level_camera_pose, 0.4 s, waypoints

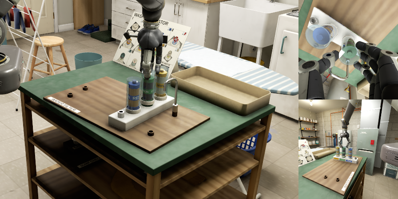R 26 554 1495, 0 100 3, 16 -3 99, 52, tips 0 -35 175, 30 27 177, 0 40 179, -30 27 177. Base. Camera 754, 2 41 91, 100 -5 0
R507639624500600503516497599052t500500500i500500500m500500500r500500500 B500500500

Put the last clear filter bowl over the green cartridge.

R506639624502600502588497548037t500517495i500496499m500478496r500497499
